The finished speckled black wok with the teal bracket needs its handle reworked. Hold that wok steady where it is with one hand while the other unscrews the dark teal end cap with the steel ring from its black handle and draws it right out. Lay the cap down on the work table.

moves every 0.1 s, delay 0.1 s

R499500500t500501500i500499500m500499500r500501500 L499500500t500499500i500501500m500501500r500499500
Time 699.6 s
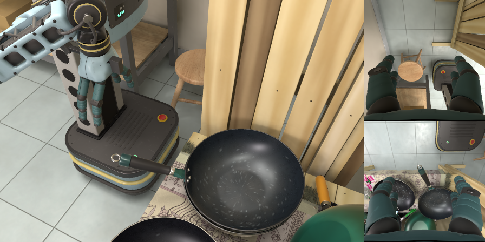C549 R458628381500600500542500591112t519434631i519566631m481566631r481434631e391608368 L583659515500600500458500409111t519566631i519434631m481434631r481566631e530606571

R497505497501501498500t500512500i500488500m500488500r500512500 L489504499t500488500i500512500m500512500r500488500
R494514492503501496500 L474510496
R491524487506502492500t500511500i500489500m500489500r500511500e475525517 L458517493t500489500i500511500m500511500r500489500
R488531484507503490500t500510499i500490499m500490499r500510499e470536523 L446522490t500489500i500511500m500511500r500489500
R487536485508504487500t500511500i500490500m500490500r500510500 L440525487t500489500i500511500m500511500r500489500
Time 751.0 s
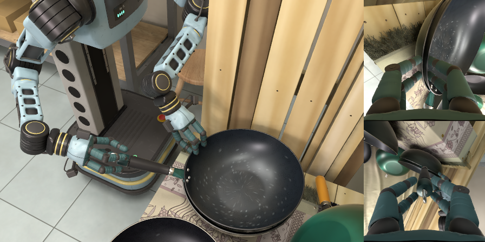C549 R458679375595532495491542590025t519479631i519521631m481521631r481479631e377656449 L510692396553576462555435448004t518509630i519489631m481489631r481510630e510634486

hold
R500499501500500500500 Lt501488494i499520490m499519491r499477486
hold
Li499520490m499519491r499477486
Rt500504500i500495500m500495500r500505500 Li499520490m499519491r499477486
R499500501 Li499520490m499519491r499477486
R499500501499500500500t500504500i500495500m500495500 Li499520490m499519491r499477486
Rt500504500i500495500m500495500r500505500 Li499520490m499519491r499477486
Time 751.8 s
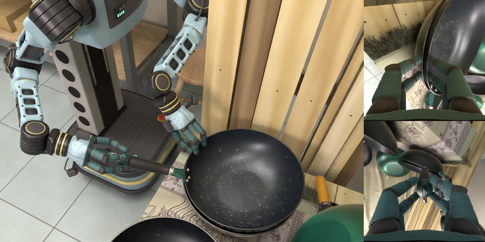C549 R458679375595532495492538592018t519482631i519517631m481517631r481483631e377656449 L510692396553576462555435448004t519509630i519489631m481489631r481510630e510634486

R499500501498500500500t500504500i500495500m500495500r500505500
R499500501496499500500t500504500i500495500m500495500
R499499501492497501500t500504500i500495500m500499500r500505500
R500499501486495501500t500502499i500496498m500495498r500504498
R500499501477492502500t500505498i500491496m500490496r500510496
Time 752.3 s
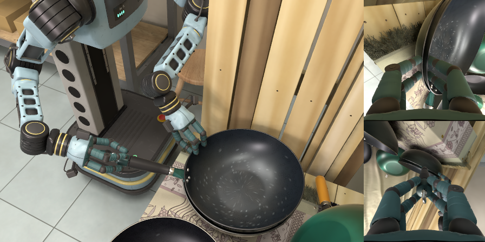C549 R458679375595532494491542590010t519486631i519513632m481513632r481487631e377656449 L510692396553576462555435448004t519509630i519489631m481489631r481510630e510634486

R500499501462487503500t500506497i500487494m500486494r500512494
R499499501447482504500t500505498i500490496m500490496r500509496
R499499501437479504500i500490496m500490496r500510496
R499499501433478505500t500505498i500489495m500489495r500511495
R499499501432477505500t500506497i500488494m500488494r500512494
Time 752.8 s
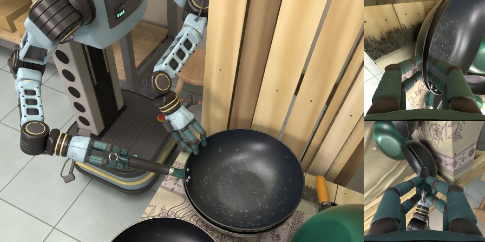C549 R458679375595532495473587542007t519488630i519511631m481511631r481488630e379658450 L510692396553576462555435448004t519509630i519488631m481489631r481510630e510634486

R499499501432477505500t500507497i500487494m500487494r500513494
R499499501432477505500
R499499501432477505500m500488495
R499499501432477505500
R499499501432477505500
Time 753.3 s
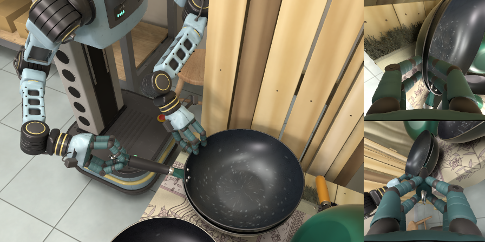C549 R458679375595532494470577444005t519489629i519510630m481510630r481489630e382660451 L510692396553576462555435448004t519509630i519489631m481489631r481510630e510634486

R499499501432477505500
R499499501432477505500
R499498501432477505500
R499498501432477505500
R498498502432477505500
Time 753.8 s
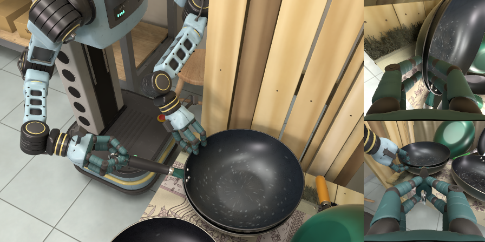C549 R458679375595532494493502400005t519489629i519510630m481510630r481489630e385661452 L510692396553576462555435448004t519509630i519489631m481489631r481510630e510634486

R497499502432477505500
R497499501432477505500
R497498501432477505500
R496498501432477505500
R496498501432477505500
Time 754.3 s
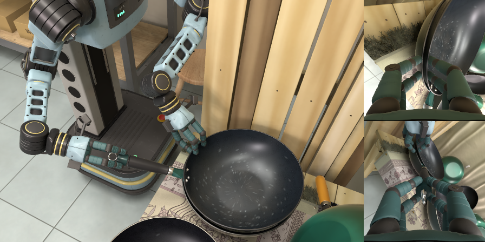C549 R458679375595532494526415455005t519489629i519510630m481509630r481489630e387662453 L510692396553576461555435448004t519509630i519489631m481489631r481510630e510634486

R496498501432477505500
R496498501436478505500
R498498501454484504500
R499499501474491502500
R500499501490497501500
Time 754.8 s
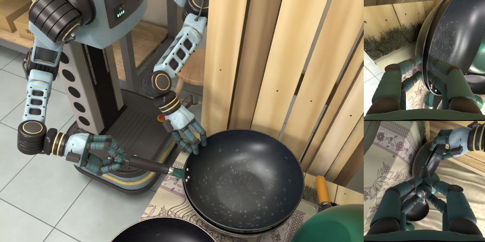C549 R457679375595532495531415542004t519489629i519510630m481509630r481489630e388663453 L510692396553576462555435448004t519509630i519489631m481489631r481510630e510634486

Rt499504499i500491496m500491496r500510496
Rt499502499i500493497m500493497r500508497
hold
R497498501
R492496502
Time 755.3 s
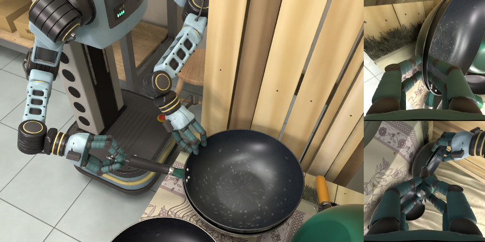C549 R457679375595532494531417546005t519488629i519510630m481510630r481488630e388663453 L510692396553576462555435448004t519509630i519489631m481489631r481510630e510634486

R485494502504501499500
R478492503511504499500
R471490503518506499500
R465487504522508498500
R460486504524508498500
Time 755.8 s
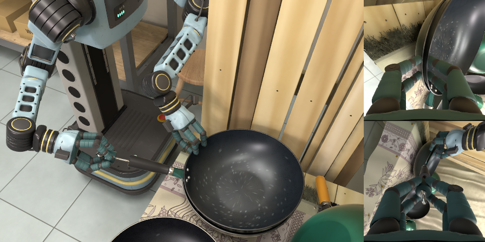C549 R449676376594532494532411533005t519488629i519510630m481509630r481488630e386661454 L510692396553576462555435448004t519509630i519489631m481489631r481510630e510634486

R458485504524508498500t499505499i500491496m500491496r500511496
R459485504524508498500t499506498i500489495m500490495r500512495
R463486504523508498500m500489495r500513495
R471489503529510497500
R483494502541514496500
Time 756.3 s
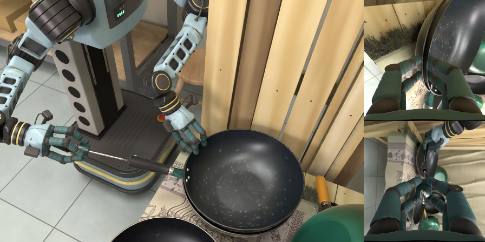C549 R434671377594533494533406500004t519489630i519509630m481509630r481489630e379654456 L510692396553576462555435448004t519509630i519489631m481489631r481510630e510634486

R493497502552517495500e491492499
R498499501558520495500e497497499
R499499501559520495500
R499499501560521495500e500500500
R500499501560520495500e499499500
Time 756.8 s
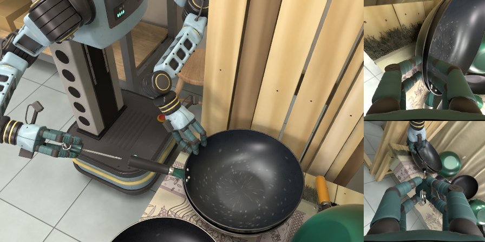C549 R429669377595532494520429432004t519489630i519509630m481509630r481489630e375651457 L510692396553576462555435448004t519509630i519489631m481489631r481510630e510634486

R500499501560520495500e503504500
R500499501550517496500
R499499501531511498500
R499499501514505499500
hold
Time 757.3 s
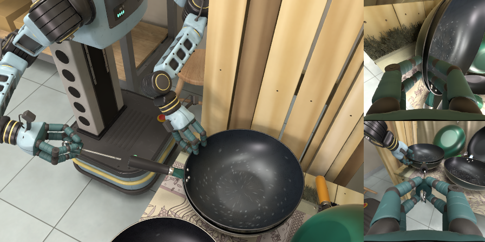C549 R429669377595532494495496400004t519489630i519509630m481509630r481489630e375650457 L510692396553576462555435448004t519509630i519489631m481489631r481510630e510634486

Rt500503499i500493497m500494497r500508496
R500499502500500500500
hold
Rr500508497
R500501499 Lt500491496i499515493m499514494r499482491
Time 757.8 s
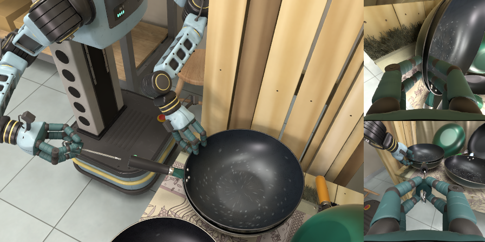C549 R429669377595532494494500400005t519488630i519510630m481509630r481489630e375650457 L510692396553576462555435448004t519509630i519489631m481489631r481510630e510634486

R501509491500501499500 Lt500497498i500505498m500505498r500494497
R503520481500502499500 Lt500501500i500499500m500499500r500501500
R509530473500503498500 Lt500503500i500497500m500497500r500503500
R516537469499504498500t499504498i500492496m500492497r500510496 Lt500505500i500497499m500497499r500505500
R526539471499505498500t499505498i500490495m500491496r500511495 L500499501t500518500i500485499m500485499r500518500
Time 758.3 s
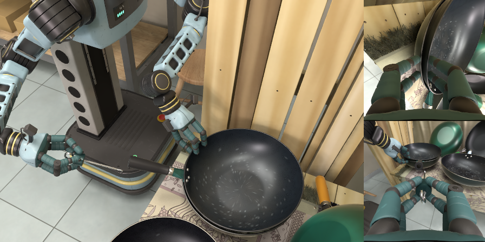C549 R431676370595530493492500400005t519488630i519510630m481509629r481488630e375654452 L510692396553575461555434448011t519512631i519484631m481485631r481512631e510634486

R534539476499506498500t499506498i500489495m500489496r500513495 L499498502t500520500i500480499m500480499r500519500
R542536483499506498500m500489495 L495493505t500515500i500486500m500486500r500515500
R548532490499506498500 L491487508t500506500i500494500r500507500
R552528494499506498500 L484478512m500499500
R554525497500506498500 L478472515
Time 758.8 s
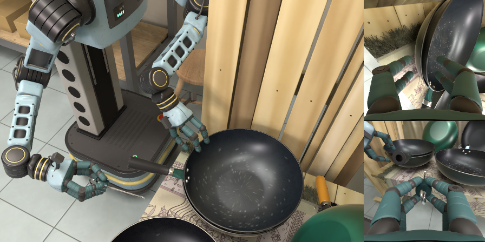C549 R447692362595526485485500401004t519489630i519509630m481509630r481489630e384663445 L508689398553575461555434448046t519531631i519468631m481469631r481530631e511633487

R555522497500505498500 L474467518
R556521497499505498500 L473466519
R556520494499505498500 L475468517e504485497
R554519492499505499500 L479473515e503481495
R548518490500504499500 L486482510e502483495
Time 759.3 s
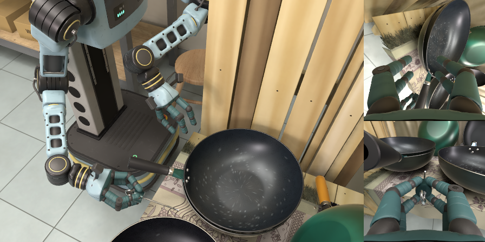C549 R468701360595523479479500402004t519489630i519509630m481509630r481489630e396670443 L499677404553575461555434448046t519531631i519468631m481469631r481531631e513629487

R541516489500504499500
R533513489
R525510490499502499500
R515506493 L499499501
R507503497
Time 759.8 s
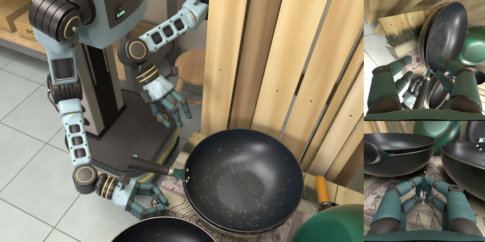C549 R485708355595521475474500403004t519489630i519509630m481509630r481489630e407674438 L495673406553575461555434448046t519531631i519468631m481469631r481531631e514625486

Rt499504498i500491496m500492496r500510495
Rt499503499i500493497m500494497r500508496
hold
Rr500508497
hold
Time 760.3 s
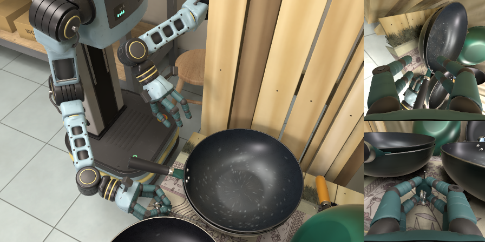C549 R487708355594521474474500404005t519488630i519509630m481509630r481489630e409674437 L495673406554575461555434448046t519531631i519468631m481469631r481531631e514625486

hold
L500501501
hold
L500501501
hold
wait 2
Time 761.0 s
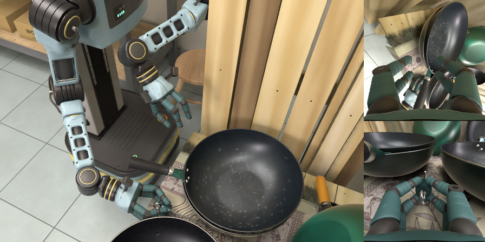C549 R487708355594521474474500404005t519488630i519509630m481509630r481489630e409674437 L495673406554575461555434448046t519531631i519468631m481469631r481531631e514625486

R500501501
R500503501
R500505501
R500505500
R500506500
R500506501
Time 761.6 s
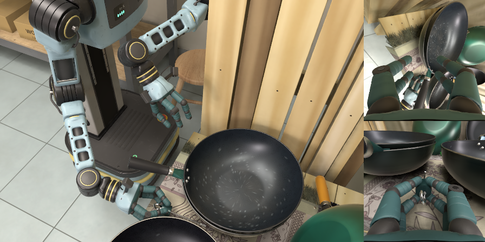C549 R487710355594520474474500404005t519488630i519509630m481509630r481488630e409675437 L495673406554575461555434448046t519531631i519468631m481469631r481531631e514625486

R500499501
Ri500492497m500492497r500510496
hold
hold
hold
hold
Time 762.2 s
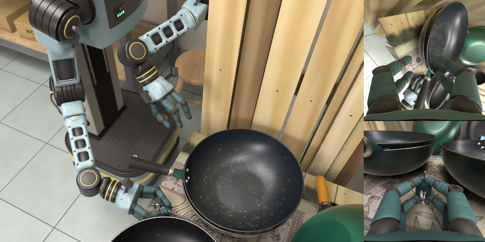C549 R487710355594520474474500404005t519488630i519509630m481509630r481489630e409675437 L495673406554575461555434448046t519531631i519468631m481469631r481531631e514625486

R499498501i500493497m500494497r500508497
R499497501
hold
R500497500
hold
hold
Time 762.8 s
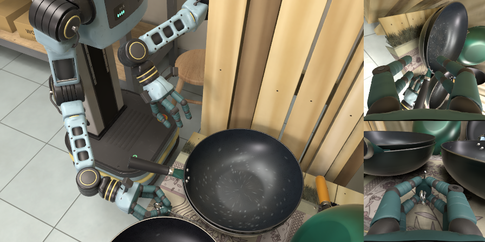C549 R487710355594521474474500404005t519488630i519509630m481509629r481489630e409674437 L495673406554575461555434448046t519531631i519468631m481469631r481531631e514625486

R500499501
hold
Rt500495500i500502500m500502500r500498500
hold
Ri500502500m500502500r500498500
Rt500495500i500502499m500502499r500498499
Rt500494500i500502499r500498499
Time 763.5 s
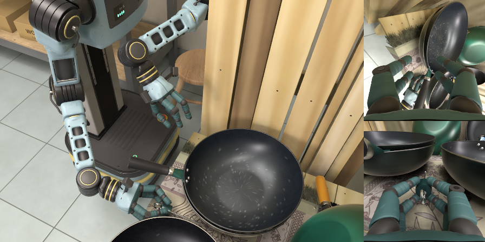C549 R487709355594521474474500404011t519484630i519512630m481510629r481487630e409674437 L495673406554575461555434448046t519531631i519468631m481469631r481531631e514625486

Rt500493500i500502499m500502499r500498499
Rt500492501i500502500m500502500r500497500
hold
hold
hold
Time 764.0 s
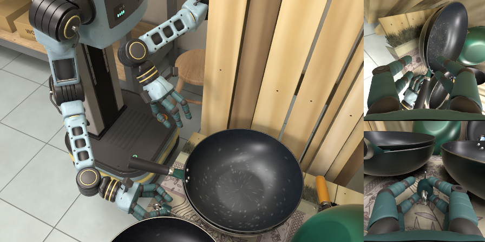C549 R487709355594521474474500404022t519475630i519514629m481513629r481484630e409674437 L495673406554575461555434448046t519531631i519468631m481469631r481531631e514625486

hold
Rt499491500i500502499m500502499r500494501
hold
Rt500491500i500502499m500502499r500494501
Ri500503500m500502499r500495501
Ri500505500m500502499r500495500
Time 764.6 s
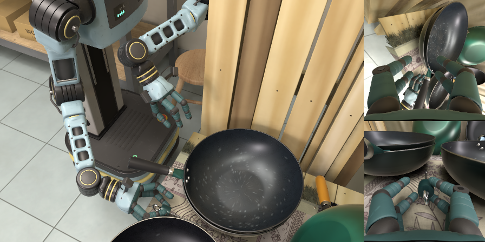C549 R487709355594521474474500404035t519464631i519516628m481515628r481478631e409674437 L495673406554575461555434448046t519531631i519468631m481469631r481531631e514625486

Ri500506501m500503499r500495500
Ri500506501m500503500r500495500
Ri500506501m500505501r500496500
Ri500506501m500506501r500497500
Ri500506501m500506501
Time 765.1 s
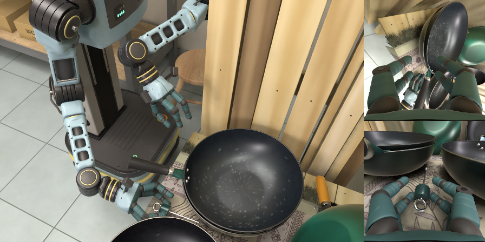C549 R487709355594521474474500404044t519463631i519523629m481519628r481471631e409674437 L495673406554575461555434448046t519531631i519468631m481469631r481531631e514625486

Ri500506501m500506501
Ri500506501m500505501
Ri500506501m500503501
Ri500506500m500502501
R496498502i500506500
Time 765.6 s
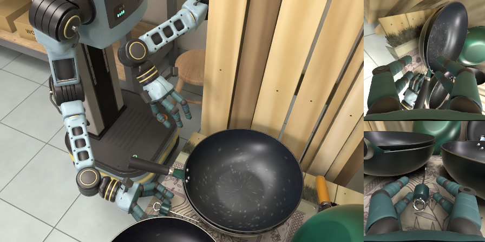C549 R487709355594521474474500404052t519463631i519532631m481526629r481470631e409674437 L495673406554575461555434448046t519531631i519468631m481469631r481531631e514625486

R490497504m500501501
R480495507m500501501
R470494509m500501501
R460495512500500500500m500502501
R453495515
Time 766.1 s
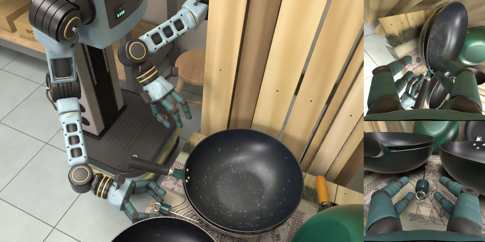C549 R481708356594521474473500404057t519463631i519536631m481528630r481470631e406674440 L495673406554575461555434448046t519531631i519468631m481469631r481531631e514625486

R450496516
R451497516
R456497514
R462498513
R472498509
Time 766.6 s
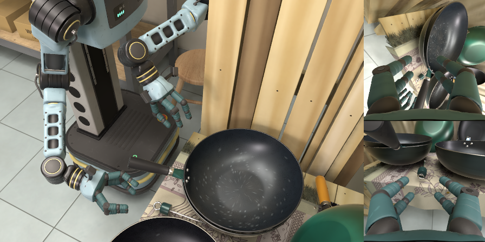C549 R461707362594521474473500404057t519463631i519536631m481529631r481470631e397669447 L495673406554575461555434448046t519531631i519468631m481469631r481531631e514625486

R483498505
hold
hold
hold
hold
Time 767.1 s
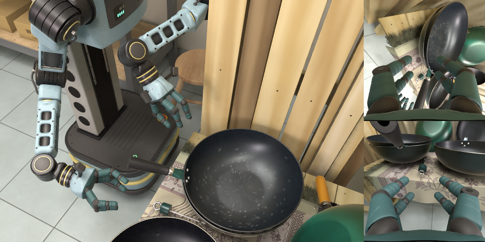C549 R454707364594521474474500404057t519463631i519536631m481529631r481470631e395668449 L495673406554575461555434448046t519531631i519468631m481469631r481531631e514625486

hold
hold
hold
hold
hold
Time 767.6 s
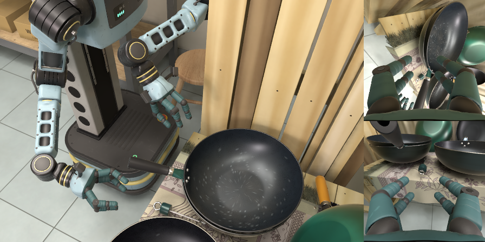C549 R454707364594521474474500404057t519463631i519536631m481529631r481470631e395668449 L495673406554575461555434448046t519531631i519468631m481469631r481531631e514625486

done
